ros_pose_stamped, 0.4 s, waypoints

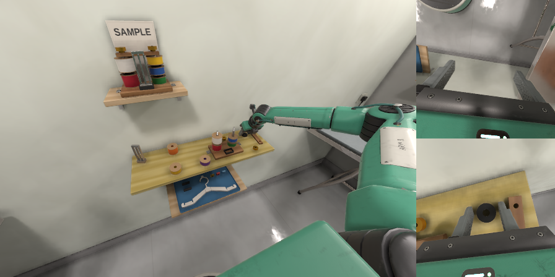R 686 -485 16, 50 -3 -87, -8 -100 -1, 46. L 365 436 175, 0 0 -100, 0 100 0, 110. Base. Head -21 38. Camera 134 -32 511, 73 -29 -62, -36 -93 0
right_pose: {position: {x: 0.6859, y: -0.4847, z: 0.0164}, orientation: {x: 0.965, y: -0.039, z: 0.258, w: 0.004}}
right_gripper: {position: 0.0464}
left_pose: {position: {x: 0.3653, y: 0.4361, z: 0.1753}, orientation: {x: 0.000, y: -1.000, z: 0.000, w: 0.001}}
left_gripper: {position: 0.1100}
base: {forward: 0.0000, left: 0.0000, turn_left: 0.000}
head: {pan: -0.372, tilt: 0.668}

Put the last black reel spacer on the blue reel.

right_pose: {position: {x: 0.6857, y: -0.4847, z: 0.0169}, orientation: {x: 0.965, y: -0.039, z: 0.259, w: 0.004}}
right_gripper: {position: 0.0324}
left_pose: {position: {x: 0.3651, y: 0.4363, z: 0.1751}, orientation: {x: 0.000, y: -1.000, z: 0.000, w: 0.001}}
base: {forward: 0.0000, left: 0.0001, turn_left: 0.000}
head: {pan: -0.371, tilt: 0.667}
